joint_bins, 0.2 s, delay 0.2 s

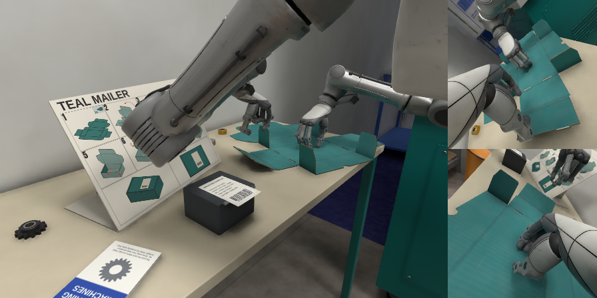R joints 25 30 -22 94 70 -87 -55, 569 -197 18, -6 0 -100, 3 100 0, 26, tips 15 29 134, 25 71 135, 7 72 134, -11 75 131. L joints 35 33 -43 112 57 -70 -19, 568 51 107, 9 0 -100, -19 98 -2, 27, tips 15 -20 122, 16 -81 124, 7 -47 81, -11 -44 71. Torso joints 800. Base. Camera -146 514 372, 84 -41 -36, -44 -90 -1

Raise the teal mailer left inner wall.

128 128 128 128 128 128 128 74 128 128 128 128 128 128 128 128 128 128 128 128 128 128 128 128 128 128 128 255 126 149 115 132 114 122 126 87 124 128 71 135 128 128 128 128
